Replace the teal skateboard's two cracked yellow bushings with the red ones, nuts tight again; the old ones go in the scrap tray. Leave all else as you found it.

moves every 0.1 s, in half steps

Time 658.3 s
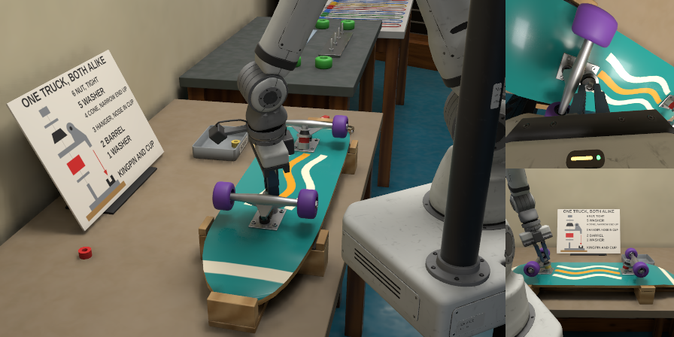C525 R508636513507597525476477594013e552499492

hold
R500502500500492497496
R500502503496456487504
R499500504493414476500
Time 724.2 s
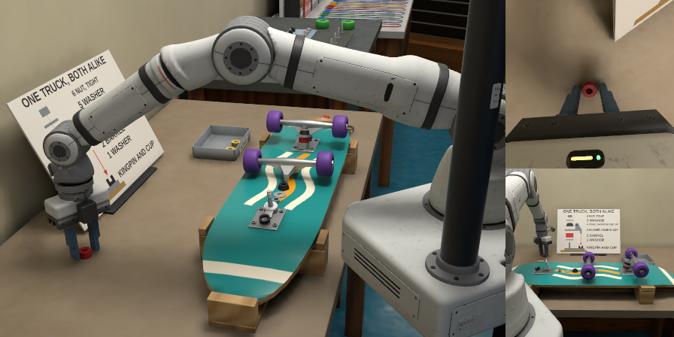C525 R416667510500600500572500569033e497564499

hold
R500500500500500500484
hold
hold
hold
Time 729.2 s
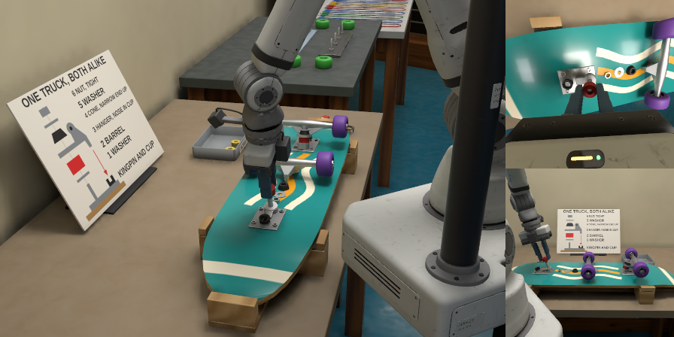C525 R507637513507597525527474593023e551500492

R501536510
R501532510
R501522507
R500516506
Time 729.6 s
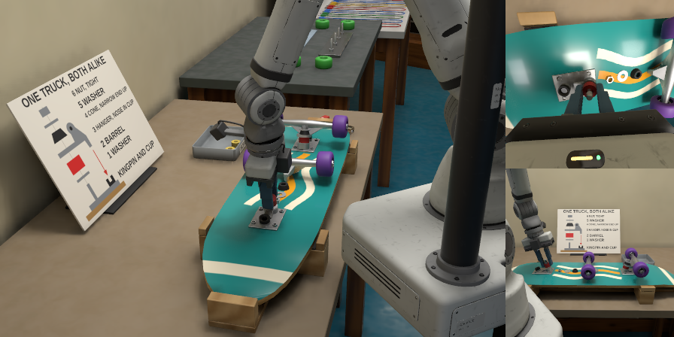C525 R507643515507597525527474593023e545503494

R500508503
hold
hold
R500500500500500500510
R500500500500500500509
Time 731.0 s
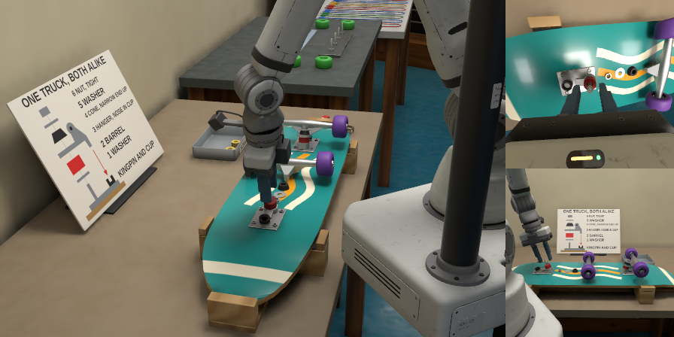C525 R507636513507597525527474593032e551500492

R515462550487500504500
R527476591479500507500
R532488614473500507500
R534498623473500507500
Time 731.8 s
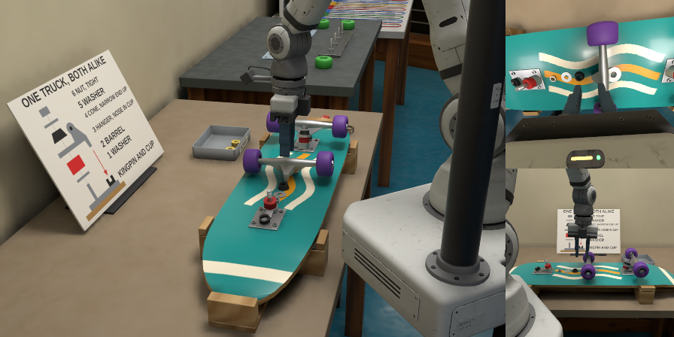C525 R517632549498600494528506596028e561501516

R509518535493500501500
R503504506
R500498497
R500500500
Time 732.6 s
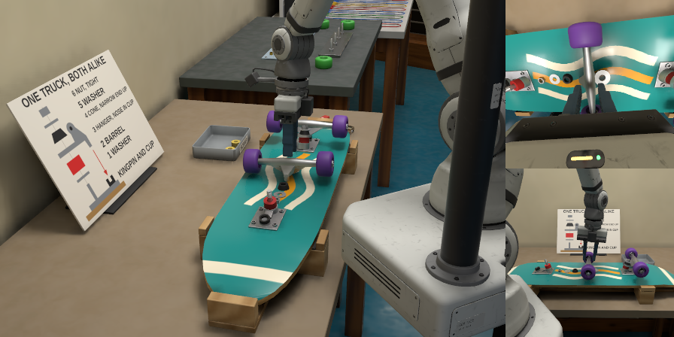C525 R519637556498599489528511595028e559504522

R494536500
R497516500499500499500
R501502499
hold
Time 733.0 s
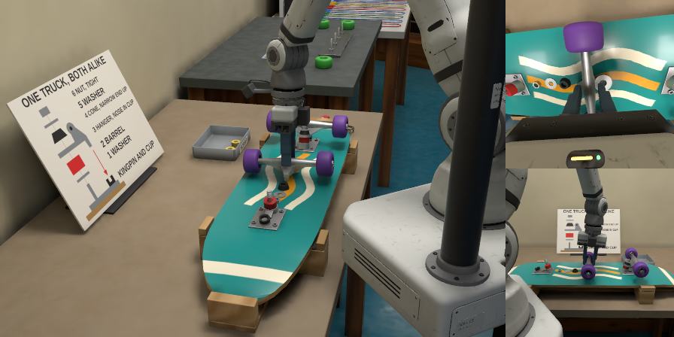C525 R518642555500599487528512595028e555506525

hold
R500500500500500500472
hold
hold
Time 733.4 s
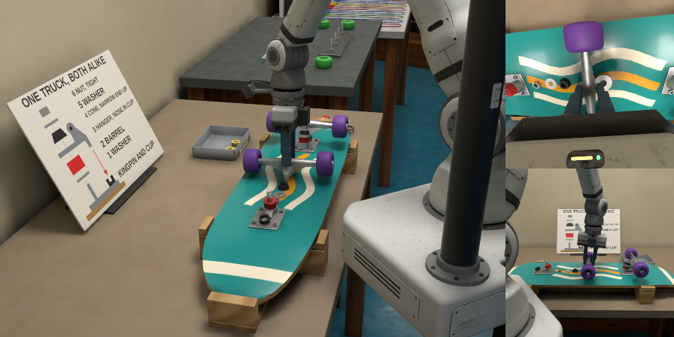C525 R518642555500599487528512595024e555506525

hold
hold
hold
R496456484503500500500
R488418462510500499500
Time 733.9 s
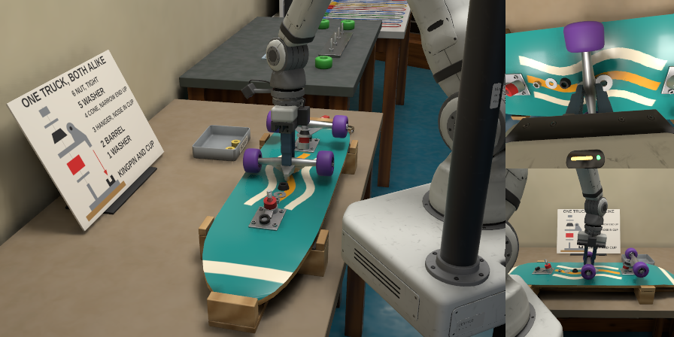C525 R518642555500599487528512595020e556505523

R478406426518500499500
R470426398524500499500
R462452384527500496500
R461468376528500495500
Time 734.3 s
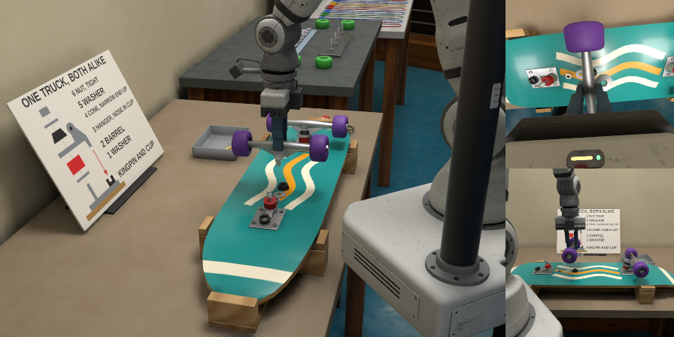C525 R512624537502600504528496596020e565496503

R461486374527500493500
R461498374527500493500
R461506379524500493500
R465506392521500493500
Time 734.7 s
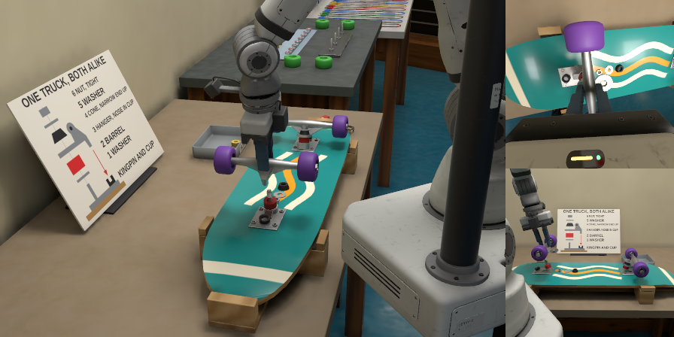C525 R504623512507597524527475593020e561496490

R478502432513500496500
R493502473
R501500499
hold
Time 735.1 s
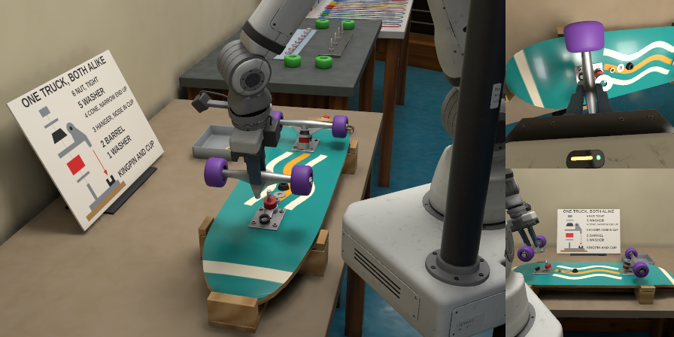C525 R502624503508595529527469591020e558497486

hold
R508522503
R517544509
R514548512
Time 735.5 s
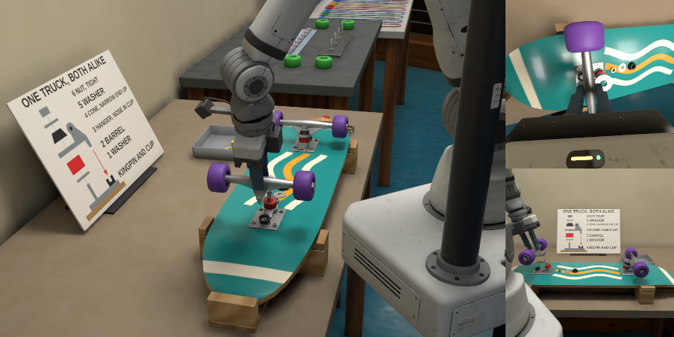C525 R503628504508595529527469591020e555498486

R507534510501500501500
R504528507
R504528507
R501524507
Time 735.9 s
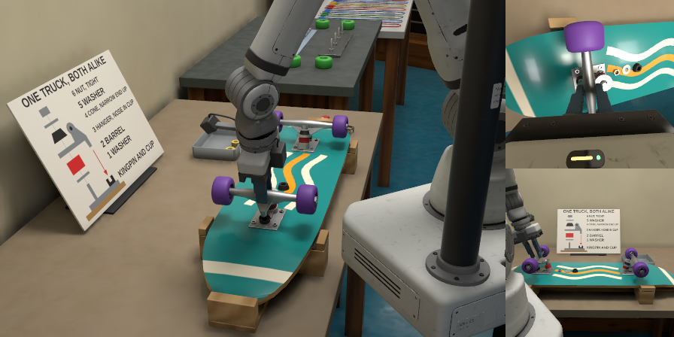C525 R504635506508595530527469591020e550500487

R500516506
R501508501
R500502500
hold
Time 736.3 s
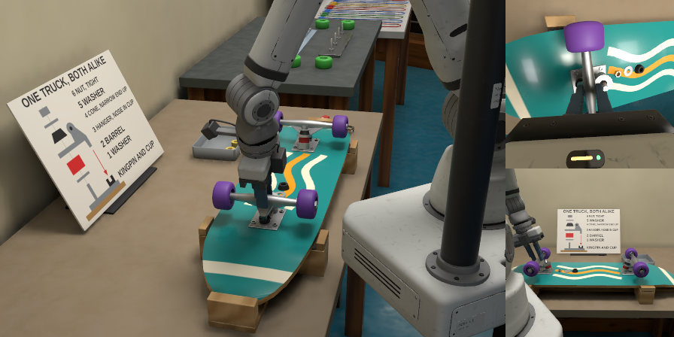C525 R504637506508595530527469591020e548501487

hold
R500498500
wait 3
R500500500500500500510
R500500500500500500507
hold
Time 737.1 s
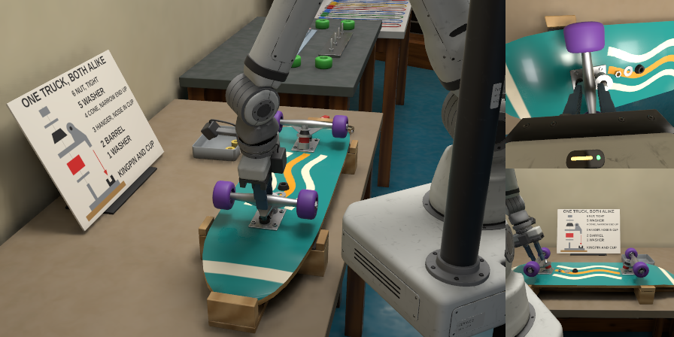C525 R504638506508595530527469591026e548501487

hold
R500494497
R499482493
R497468489
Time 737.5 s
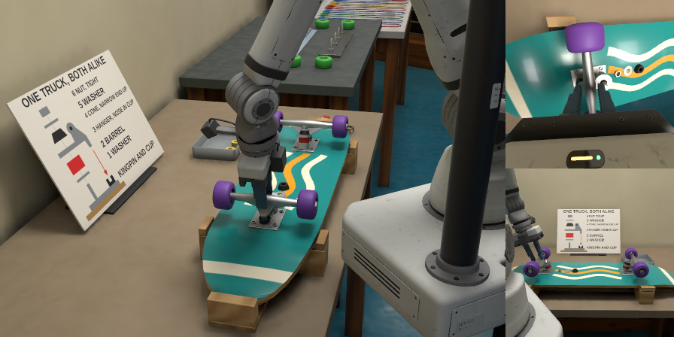C525 R504636506508595530527469591027e549501487

R497462489
R499462499499492499507
R504468521493466496500
R511476545489442494500
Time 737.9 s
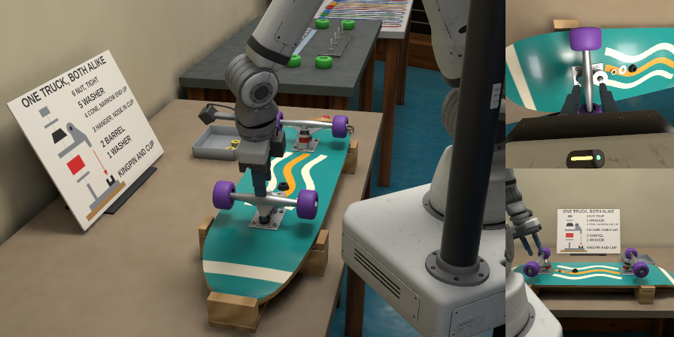C525 R504629506506596529518471594034e556497487

R518486561487428493500
R520496567486424491500
R519504568487420490500
R519508568487420490500
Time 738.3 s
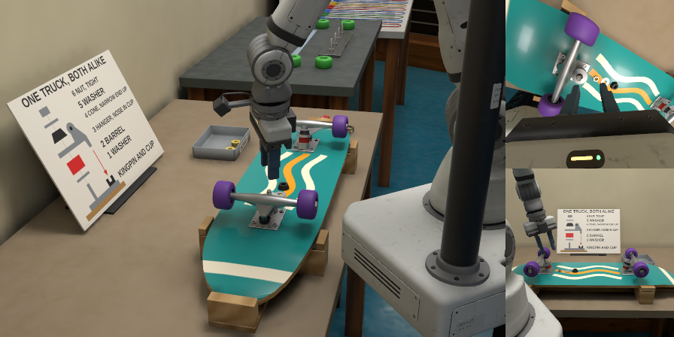C525 R508628519499598520467481592034e563495493

R519514568486422491500
R520518567486422491500
R520526567486422491500
R522534565489422491500
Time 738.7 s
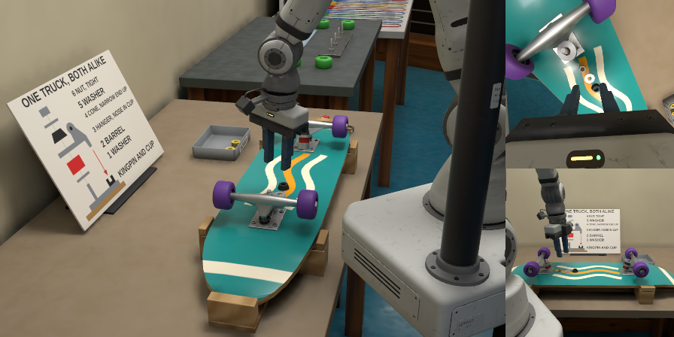C525 R511631531497600509427492568034e562497502

R519544560489428491500
R516546548492442494500
R510530527494466497500
hold
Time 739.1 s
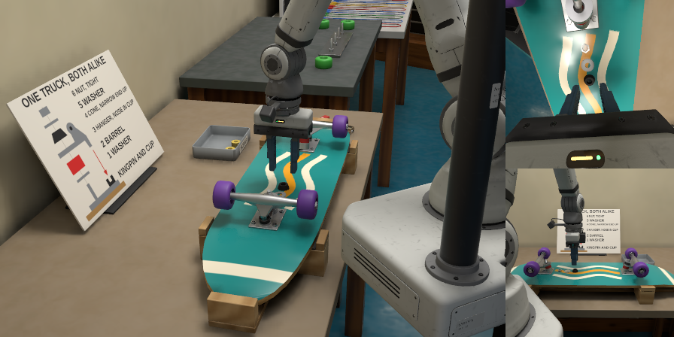C525 R515639542500600500405500530034e556502513

hold
hold
R500522500500500500497
R500542500
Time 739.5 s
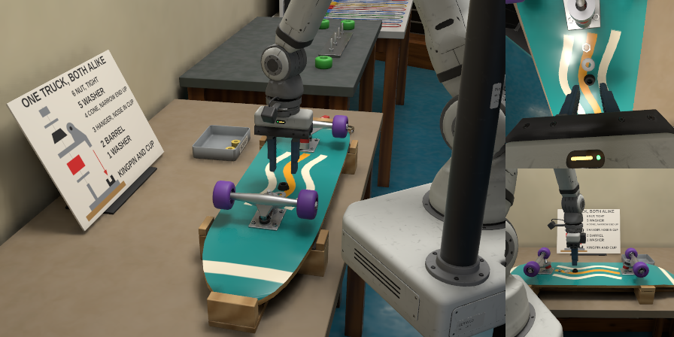C525 R515640542500600500404500528034e555502513

R500548500
R500538500
R501524499
R500512500
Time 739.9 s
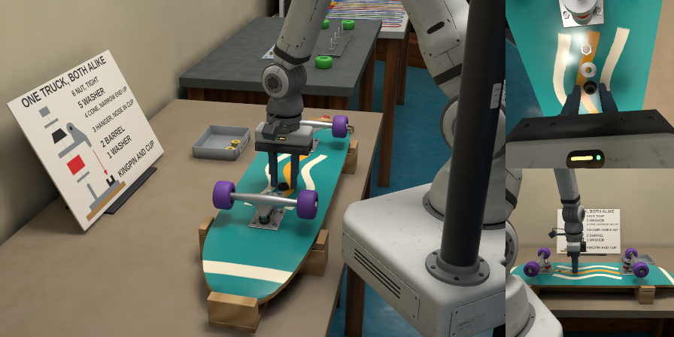C525 R515649542500600499404500528031e549506518

hold
R500500500
R501500499501500499486
hold
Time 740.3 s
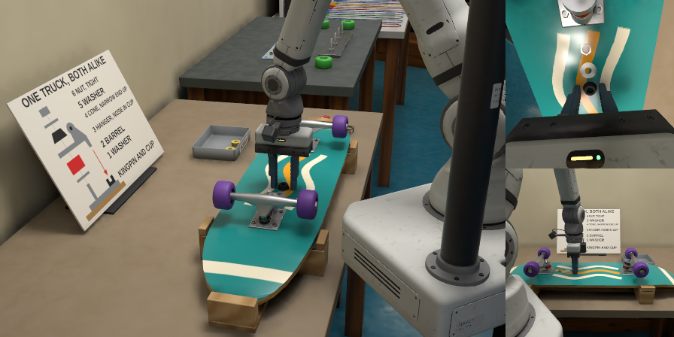C525 R515649542500600500404500528031e549507518

R500500500500500500500
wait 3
R500500500500500500492
hold
hold
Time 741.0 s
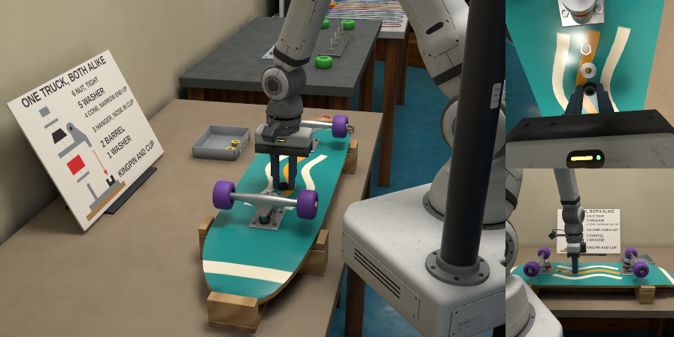C525 R515649542500600500404500528022e549507518

R500488500
R500472497
R496442484
R492418466
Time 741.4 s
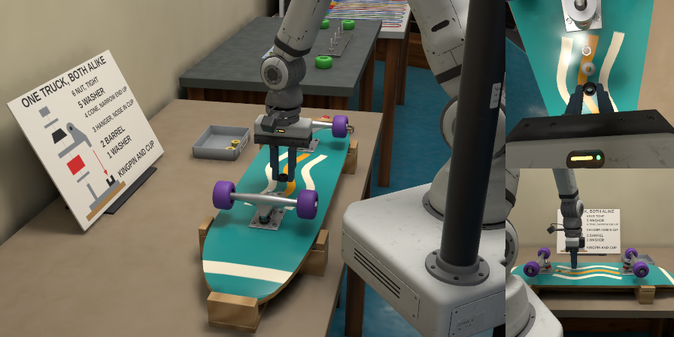C525 R515644541500600500404500528022e552504514

R485406445504500499500
R480414428509500497500
R474438413517500495500
R472464402524500493500
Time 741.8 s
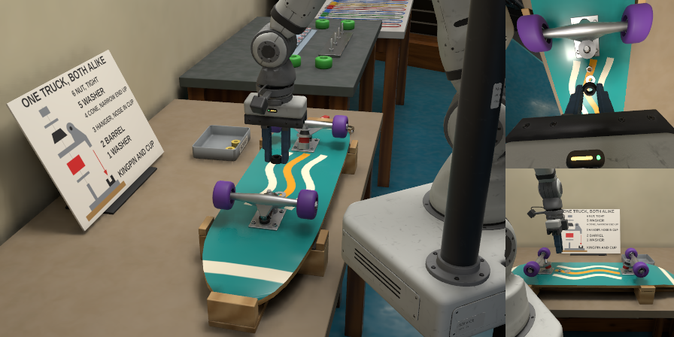C525 R511627528502600507404500528022e564496499

R472488402528500492500
R474500413527500490500
R482504447517500495500
hold
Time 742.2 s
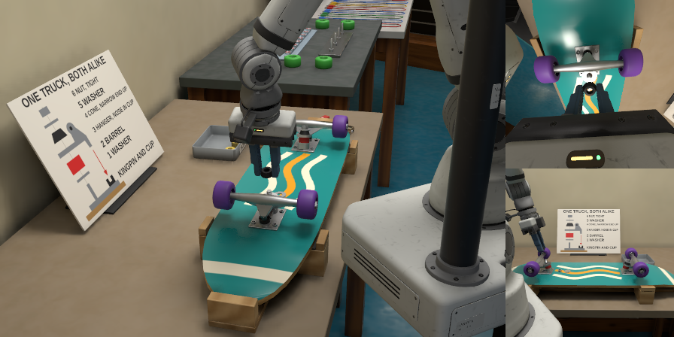C525 R506626511507596526404500527022e560496490

hold
R501500501
hold
hold
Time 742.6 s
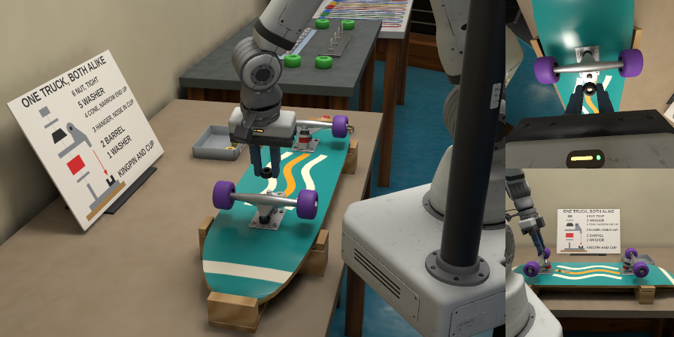C525 R506626511507597525404500527022e560496490

hold
hold
hold
R501528507
R504554513
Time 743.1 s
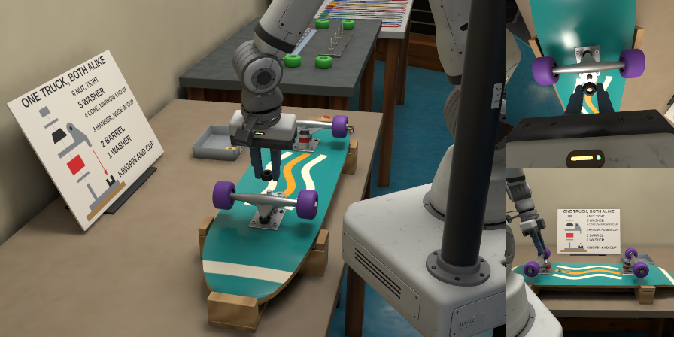C525 R506629512507597525404500527022e559497490

R504556513
R503536509
R503524506
R503522506
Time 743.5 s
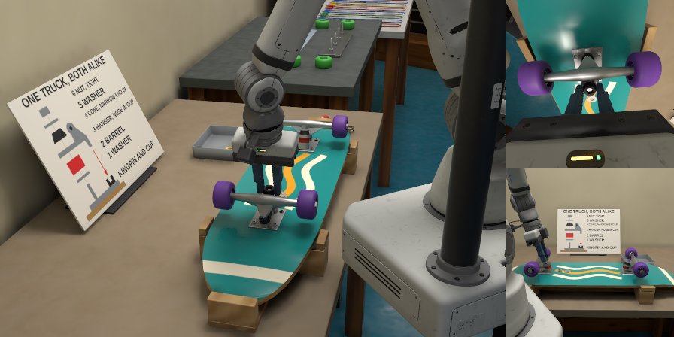C525 R507636513507597525404500527022e551500492

R500522506
R501520504
hold
R500504503
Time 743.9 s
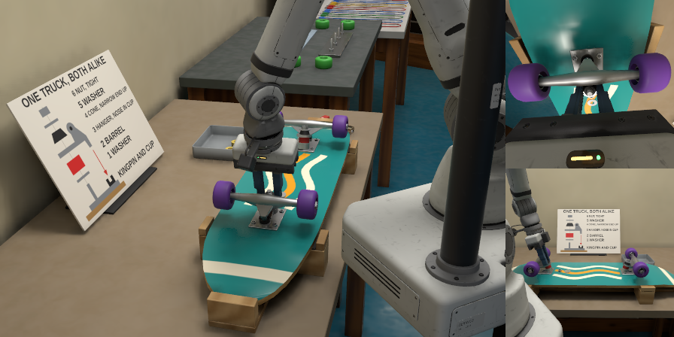C525 R507640514507597525404500527022e548501493

hold
hold
R500502500500500500510
R500502500500500500509
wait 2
